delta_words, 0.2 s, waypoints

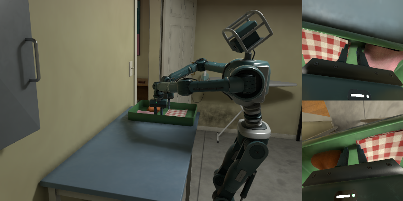R 125 533 1878, 4 100 -1, 97 -4 -24, 26. L 60 531 1632, 4 100 -1, -97 4 25, 26. Base. Camera 561, 0 25 97, 100 -2 0

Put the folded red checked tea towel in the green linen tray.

R right 8 up 28 tipleft 2 L right 7 up 29 near 4 tipaway 2 tipleft 1 B500500500
